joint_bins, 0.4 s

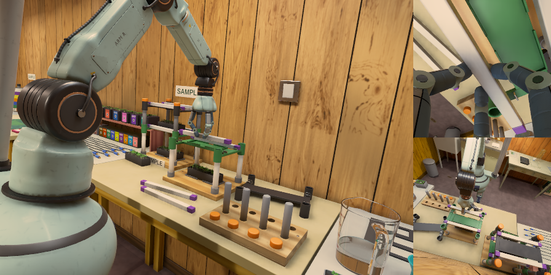R joints -7 24 92 -2 56 67, 510 56 222, 1 -1 -100, 50 -86 1, 25, tips 0 -21 146, 17 10 147, -19 10 147. Torso joints 270. Base. Camera -255 -554 401, 78 60 -19, 62 -78 8

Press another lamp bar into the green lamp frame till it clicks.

122 133 131 127 119 135 18 128 128 128 128 128 128 128 128 128 128 128 128 128
